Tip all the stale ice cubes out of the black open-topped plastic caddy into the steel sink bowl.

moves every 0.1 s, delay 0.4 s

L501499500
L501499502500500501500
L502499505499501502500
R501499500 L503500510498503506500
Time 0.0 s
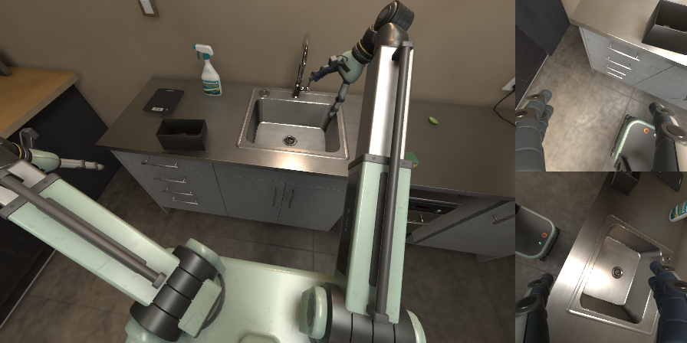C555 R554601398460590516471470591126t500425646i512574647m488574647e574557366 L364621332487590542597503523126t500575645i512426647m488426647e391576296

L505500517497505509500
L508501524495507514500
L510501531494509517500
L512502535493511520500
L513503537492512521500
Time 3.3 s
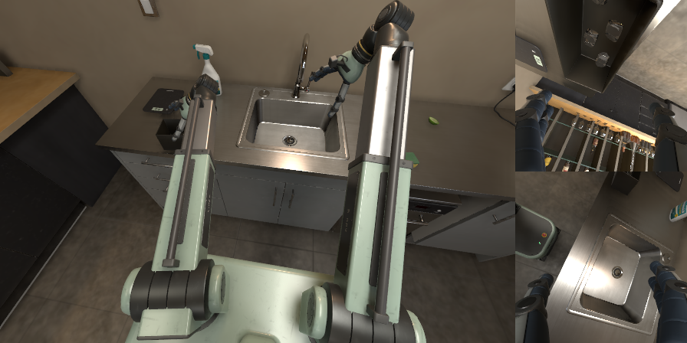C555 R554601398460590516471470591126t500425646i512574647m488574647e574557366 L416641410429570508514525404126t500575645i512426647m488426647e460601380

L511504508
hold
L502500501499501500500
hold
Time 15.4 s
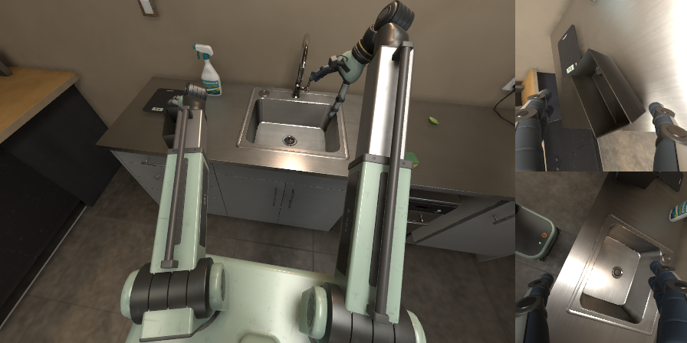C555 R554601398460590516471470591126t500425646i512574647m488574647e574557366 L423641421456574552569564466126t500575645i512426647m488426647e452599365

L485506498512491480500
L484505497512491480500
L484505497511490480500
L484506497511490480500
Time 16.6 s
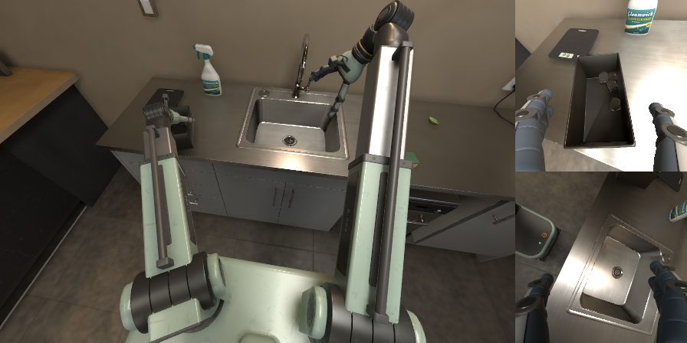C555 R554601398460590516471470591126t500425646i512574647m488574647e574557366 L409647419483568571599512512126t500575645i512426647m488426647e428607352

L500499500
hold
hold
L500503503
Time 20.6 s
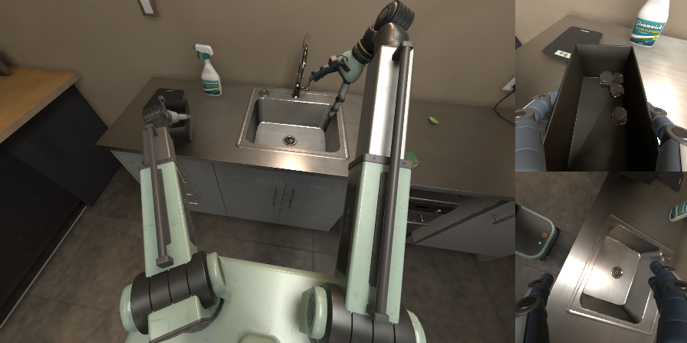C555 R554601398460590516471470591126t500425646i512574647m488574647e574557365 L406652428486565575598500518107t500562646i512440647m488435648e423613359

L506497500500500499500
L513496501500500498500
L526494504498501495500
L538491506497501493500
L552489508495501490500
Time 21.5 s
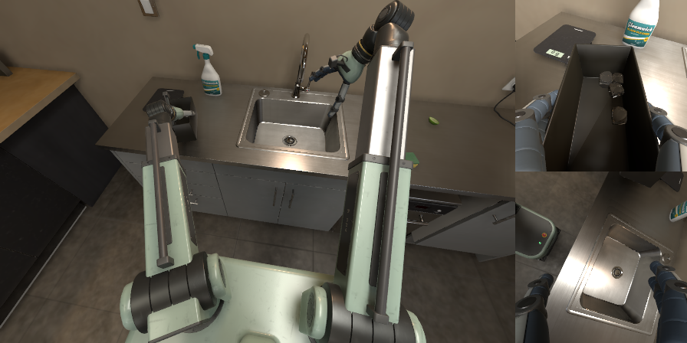C555 R554601398460590516471470591126t500425646i512574647m488574647e574557365 L414649430490567573598495517107t500562646i512440647m488435648e426610361

L575485508493500487500
L575486507493500487500
L575486507493500487500t500470501i500527501m500515504
L575487506493499487500
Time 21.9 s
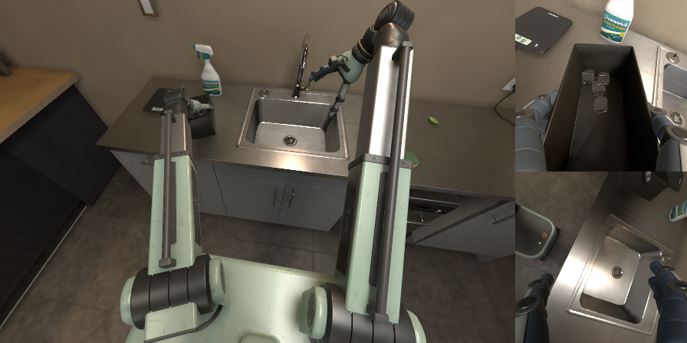C555 R554601398460590516471470591126t500425646i512574647m488574647e574557365 L435646433500573568597483517107t500562646i512440647m488435648e438604366

L575488505493499487500
L575490505493499486500
L575493504492499486500
L575500504492498485500
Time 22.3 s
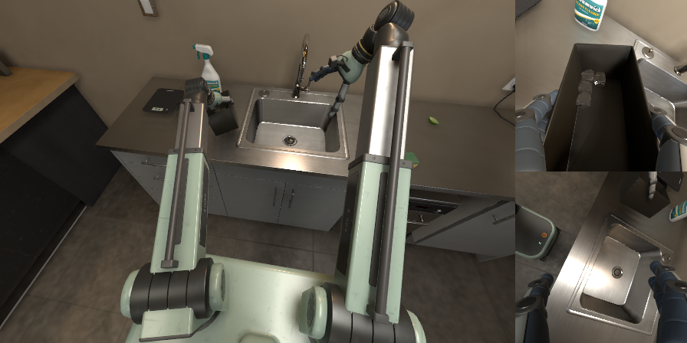C555 R554601398460590516471470591126t500425646i512574647m488574647e574557365 L459642435511577562594471520107t500562646i512440647m488434648e453599372

L574506504491497484500
L572515505491496482500
L569522505490495481500
L564531506490495479500
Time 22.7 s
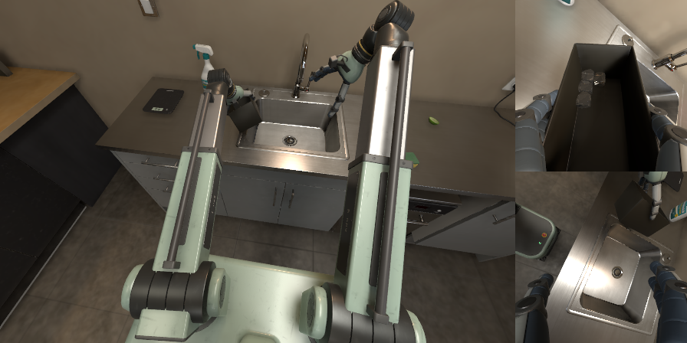C555 R554601398460590516471470591126t500425646i512574647m488574647e574557365 L484640437521580556588459524107t500562646i512440647m488434648e467595377

L559537506489494478500
L550541506489494477500m500514504
L543542506489494476500
L534542506490493476500
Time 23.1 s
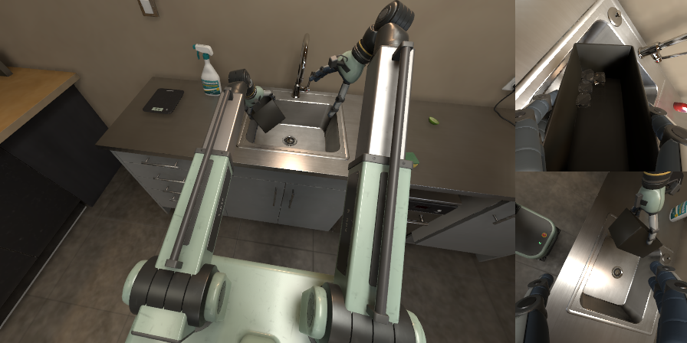C555 R554601398460590516471470591126t500425646i512574647m488574647e574557365 L507645439534580549578446533107t500562646i512440647m488434648e480598384

L528540506490493476500
L522537505491493476500
L517534505491493476500
L513530505491492476500
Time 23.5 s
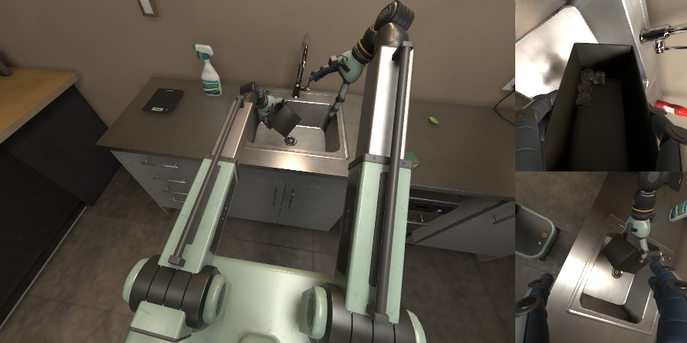C555 R554601398460590516471470591126t500425646i512574647m488574647e574557365 L524659441551575542560434545107t500561646i512440647m488433648e488611390

L511527505490492476500
L510522504489493476500
L510518503489494476500
L509512502488494476500
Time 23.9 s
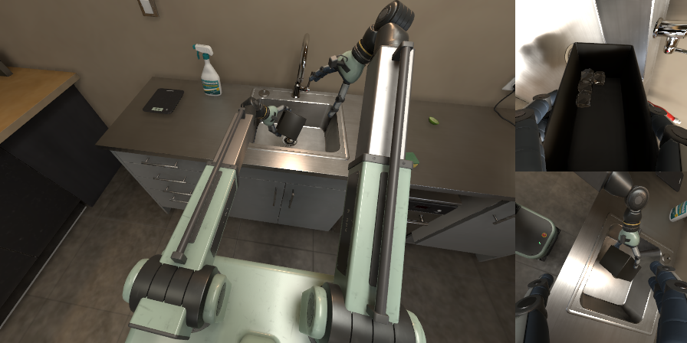C555 R554602398460590516471470591126t500425646i512574647m488574647e574557365 L532671443566564540538426556108t500561646i512440647m488433648e487627394

L509508501488494477500
L508502501487494477500
L508499501487495478500
L507495501488496480500
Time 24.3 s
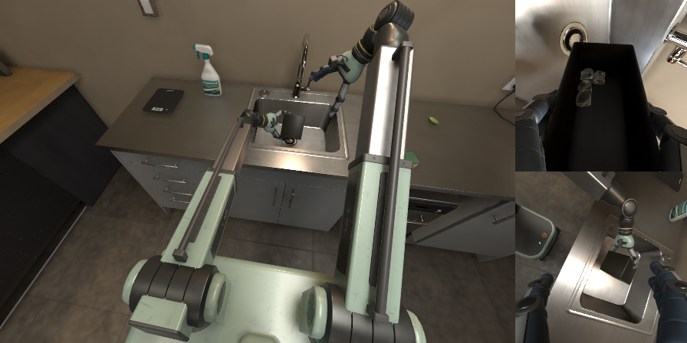C555 R554602398460590516471470591126t500425646i512574647m488574647e574557365 L535677444576552539516427566108t500561646i512440647m488433648e485641396

L506494500489497482500
L504494499492498486500
L502494499494498490500
L501496499i500529501m500514503
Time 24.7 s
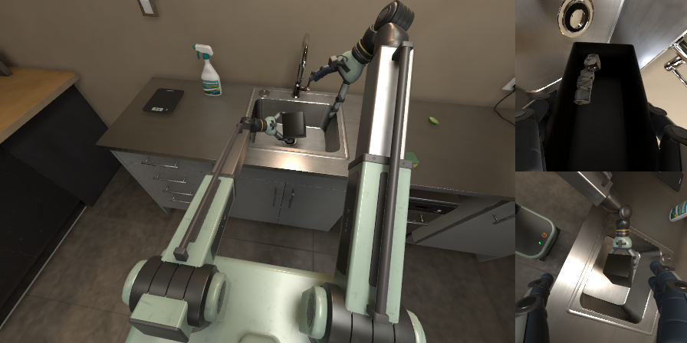C555 R554602398460590516471470591126t500425646i512574647m488574647e574557365 L538679445585535538492437577108t500561646i512440647m488433648e483650398

hold
hold
hold
hold
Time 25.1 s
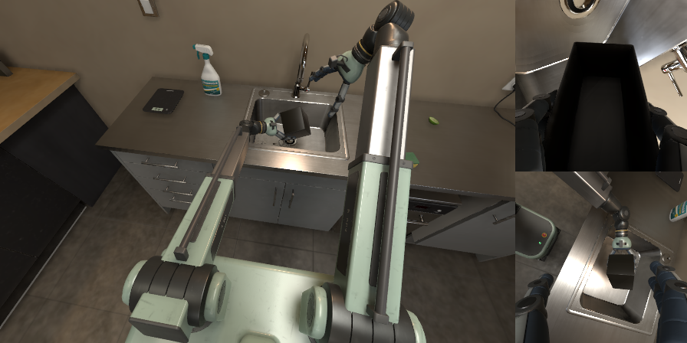C555 R554602398460590516471470591126t500425646i512574647m488574647e574557365 L540678445589527538482445582108t500561646i512440647m488433648e482654398

hold
hold
hold
Lm500511504
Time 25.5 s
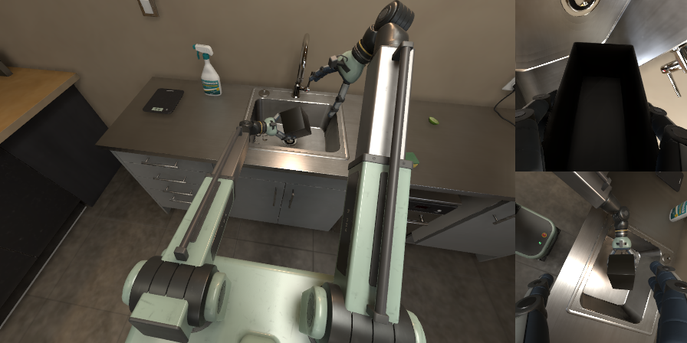C555 R554602398460590516471470591126t500425646i512574647m488574647e574557365 L540678445589526538480447583107t500561646i512440647m488435648e482655398

hold
L499497500500500500500
L497495500500500502500
L494492501500500504500
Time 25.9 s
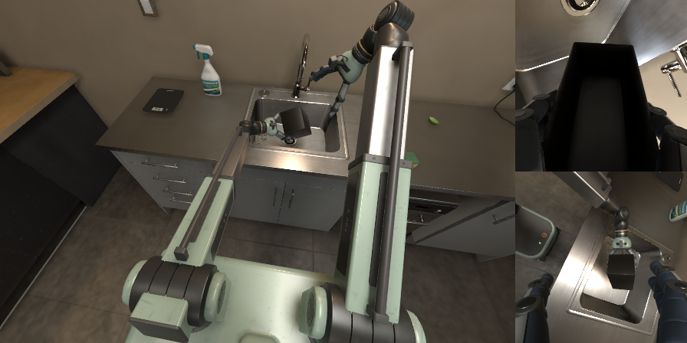C555 R554602398460590516471470591126t500425646i512574647m488574647e574557365 L540678445589526538480447582107t500561647i512440647m488433648e482655398

L488486502501501509500
L481480505502502513500
L473473508504503518500
L468470510505503521500
L466468510506502523500
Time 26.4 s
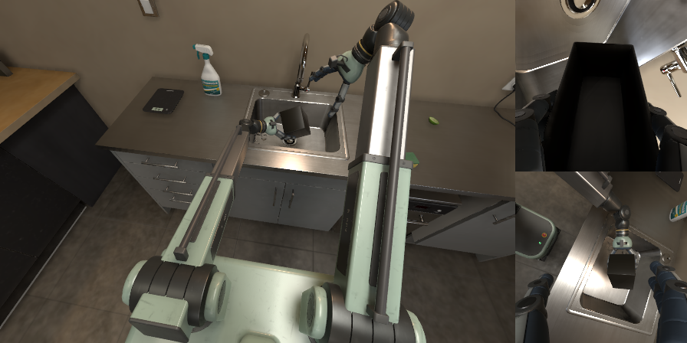C555 R554602398459590516471470591126t500425646i512574647m488574647e574557365 L539677445588528538482447583108t500561647i512440647m488432648e482653398

L467468507507501524500
L471469502507499524500
L474470496507497524500
L477470490507495523500
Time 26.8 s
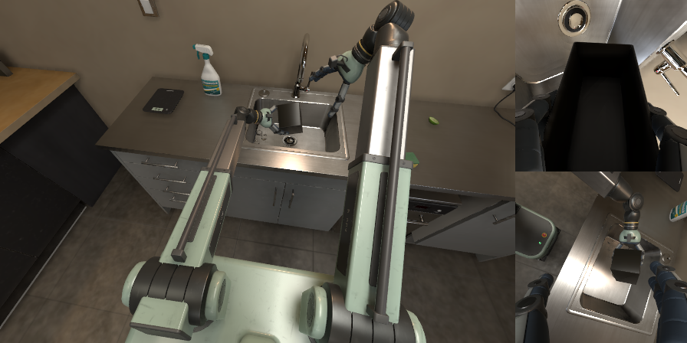C555 R554602398459590516471470591126t500425646i512574647m488574647e574557365 L531669448582544536496441581108t500561647i512440647m488432648e478641401

L480469485508493523500
L481468482509492522500
L481468479510492522500
L478467478510492522500
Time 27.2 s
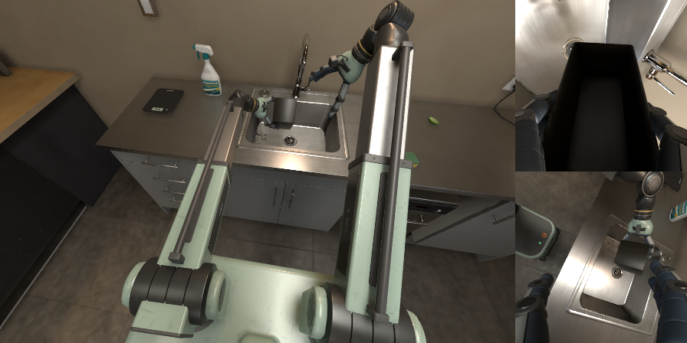C555 R554602398460590516471470591126t500425646i512574647m488574647e574557365 L521661449568561541512437576108t500561647i512440647m488432648e477624400

L476466477510492523500
L471467477509492523500
L466469478507492523500
L460473479505492524500
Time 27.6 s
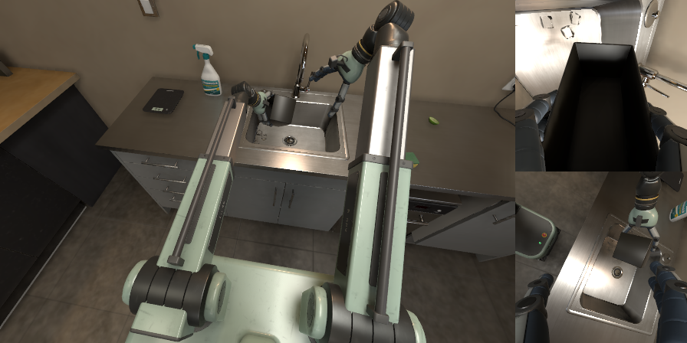C555 R554602398459590516471470591126t500425646i512574647m488574647e574557365 L514652443547571552522434572108t500561647i512440647m488432648e481610389

L454477481503492524500
L450483482501492524500
L445487484500491524500
L440494485498491524500
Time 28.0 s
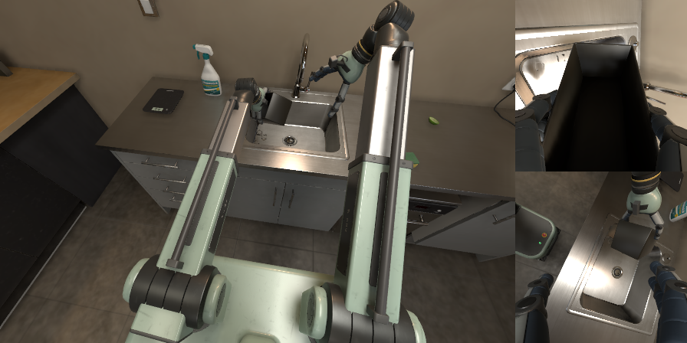C555 R554601398459590516471470591126t500425646i512574647m488574647e574557365 L504642437523575561533434568108t500561647i512440647m488432648e485600376

L436499486497490524500
L433505487496490524500
L431509487495489523500
L430512488494489522500
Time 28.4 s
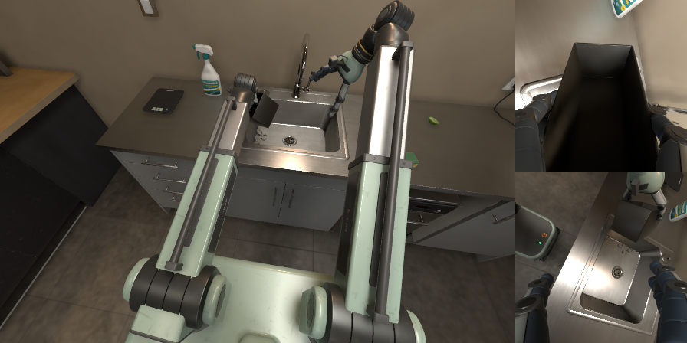C555 R554601398459590516471470591126t500425646i512574647m488574647e574557366 L490637432501577564542442570108t500561647i512440647m488432648e485594369

L430515488493490521500i500530501m500513503
L430516489492490520500
L430517489491491519500
L430518491491491518500
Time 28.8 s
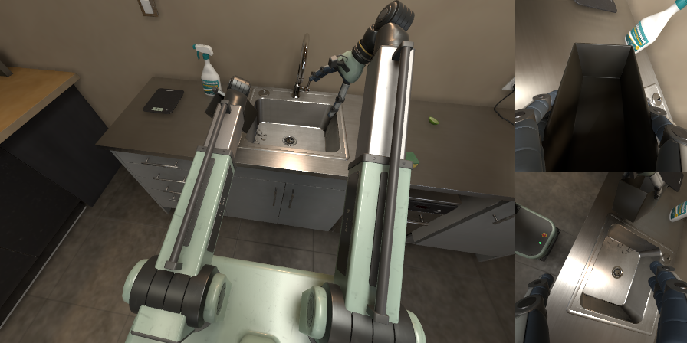C555 R554601398460590516471470591126t500425646i512574647m488574647e574557365 L466639427471576558548459578108t500561647i512440647m488432648e481596367

L431519492490491516500
L433520493490491515500
L439521494490491513500
L452524495492493510500
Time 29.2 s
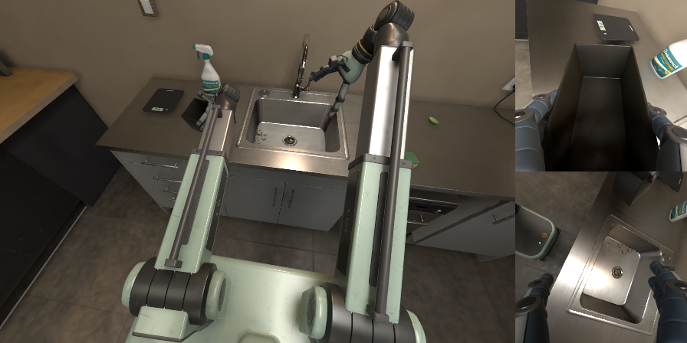C555 R554601398460590516471470591126t500425646i512574647m488574647e574557365 L444644423449572547546477585107t500561647i512440647m488434648e473602369

L466526496494494507500i500531501m500510503
L481525498496497504500
L492523499
L498518499
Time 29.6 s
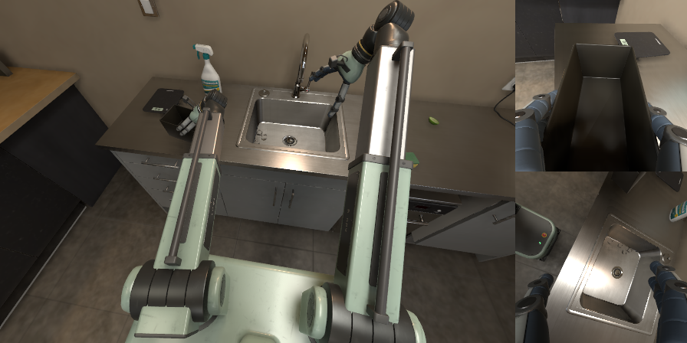C555 R554601398460590516471470591126t500425646i512574647m488574647e574557365 L422651421434567534540493591107t500561647i512440647m488434648e464609374

L500513499
L501507499500500501500
hold
hold
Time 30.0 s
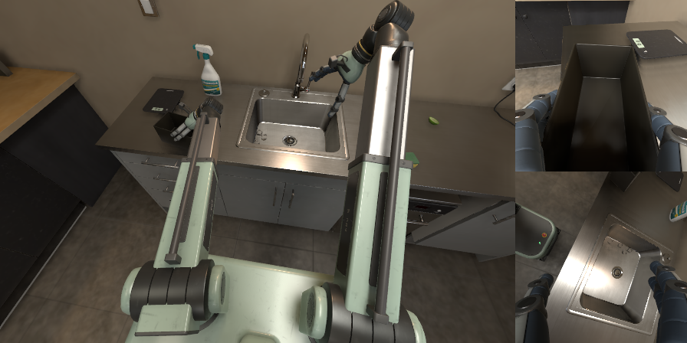C555 R554601398460590516471470591126t500425646i512574647m488574647e574557365 L415659420430565528537499593107t500561647i512440647m488434648e459617377

hold
hold
L500499500500500500500
hold
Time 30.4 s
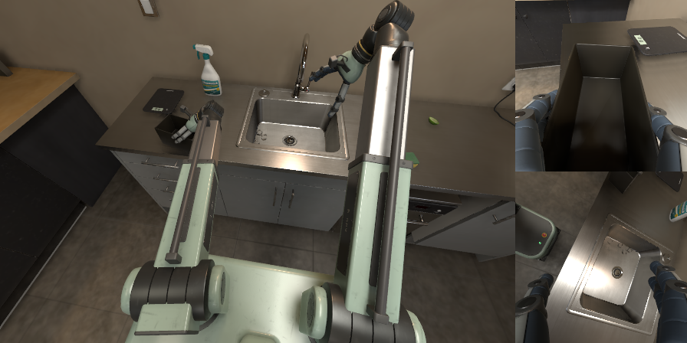C555 R554601398460590516471470591126t500425646i512574647m488574647e574557366 L415662420429565528537500593107t500561647i512440647m488434647e459621378

hold
hold
L500498500500500500500
hold
hold
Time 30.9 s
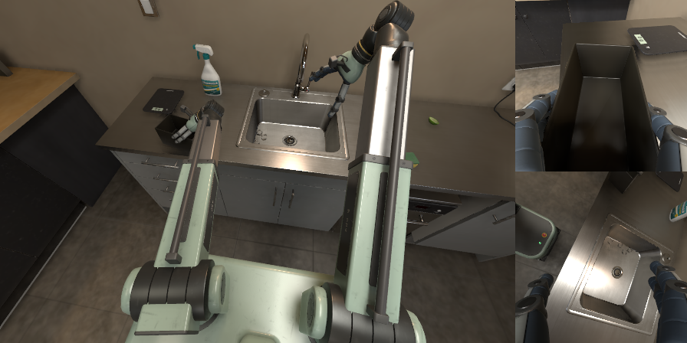C555 R554601398460590516471470591126t500425646i512574647m488574647e574557366 L416662420429565528537501593107t500561647i512440647m488434647e459621378

Li500532501m500509503
L500499499t500475502i500527502m500508503
Lt500490502i500511502m500503502
Lt500501500i500499500m500501500
Lt500503500i500497500m500499500
Lt500503500i500496500m500498500
Lm500498501
hold
Lt500499501
Lt500501501i500496500
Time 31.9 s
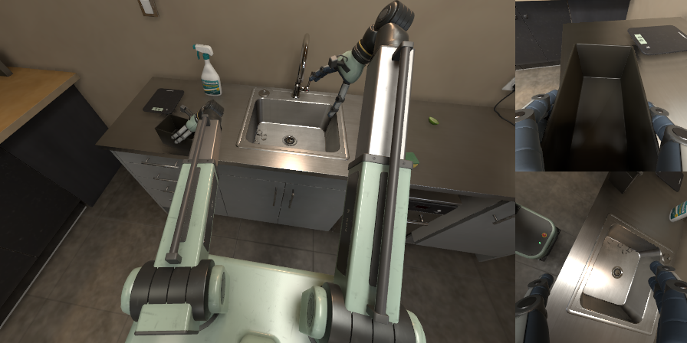C555 R554601398460590516471470591126t500425646i512574647m488574647e574557366 L416662420429565528537501593113t500564646i512438647m488431647e459620378

L501497499t500507500i500492500m500501501
L503495498501500500500t500508499
L506487497t500507499
L511478495i500499499m500501500
L517466493t500501500m500499499
L523457491t500498500
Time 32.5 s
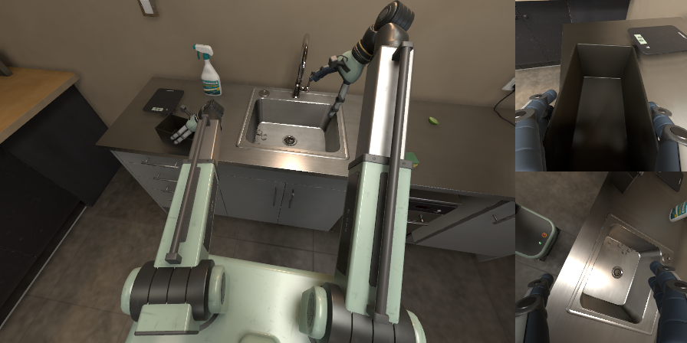C555 R554601398460590516471470591126t500425646i512574647m488574647e574557366 L416662420429565528537501593125t500571646i512430647m488427647e459620378

L527452489i500499500
L530451488
L529456488
L525462489
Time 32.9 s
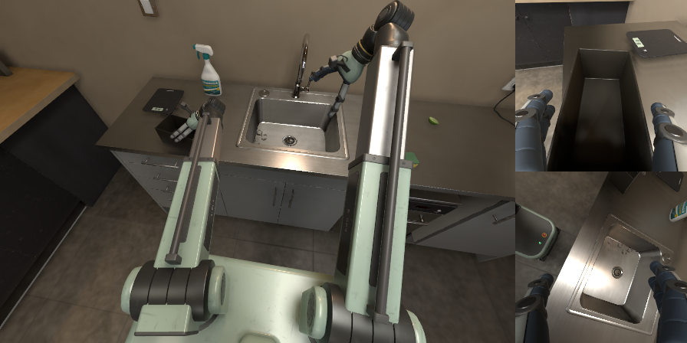C555 R554601398460590516471470591126t500425646i512574647m488574647e574557366 L418656419429565528537500593126t500578645i512427647m488428647e462616376

L519472492
L513480495
L508488497
hold
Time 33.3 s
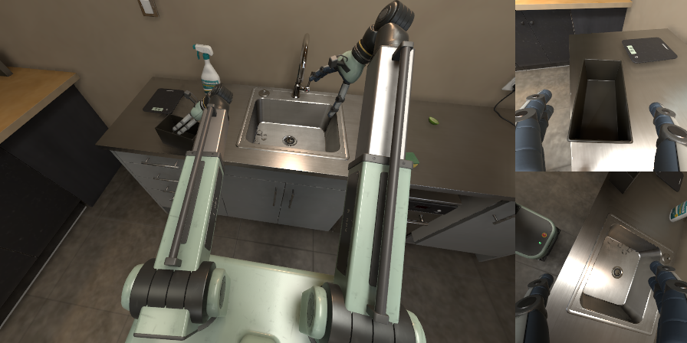C555 R554601398460590516471470591126t500425646i512574647m488574647e574557366 L426643416429565528537500593126t500575645i512426647m488426647e469604373

hold
hold
hold
hold
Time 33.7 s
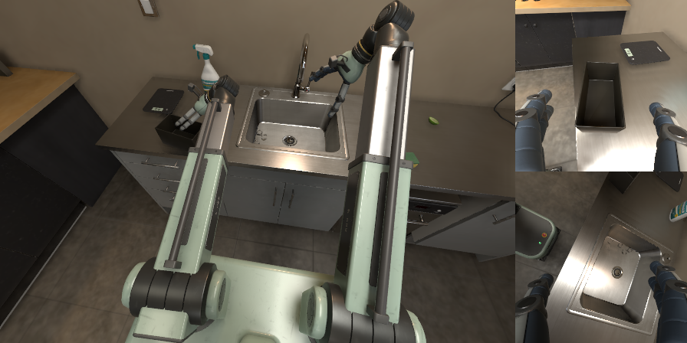C555 R554601398460590516471470591126t500425646i512574647m488574647e574557366 L433634413429565528537500593126t500575645i512426647m488426647e473598371

hold
hold
hold
hold
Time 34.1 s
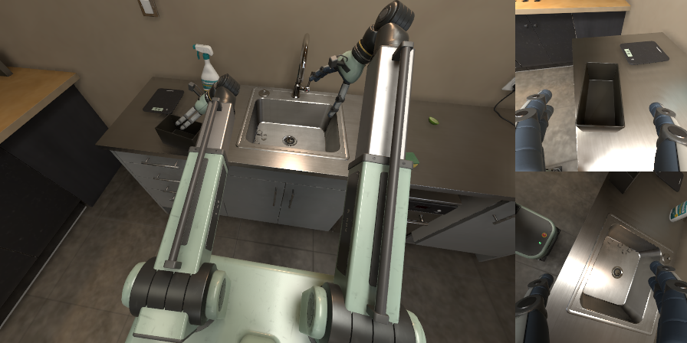C555 R554601398460590516471470591126t500425646i512574647m488574647e574557366 L433633413429565528537500593126t500575645i512426647m488426647e474597371

hold
hold
hold
hold
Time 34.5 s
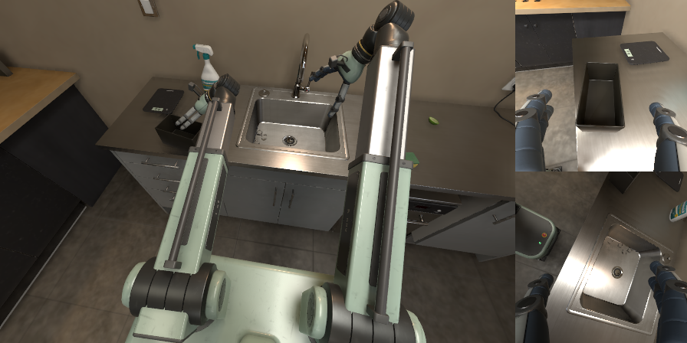C555 R554601398460590516471470591126t500425646i512574647m488574647e574557366 L433633413429565528537500593126t500575645i512426647m488426647e474597371

done
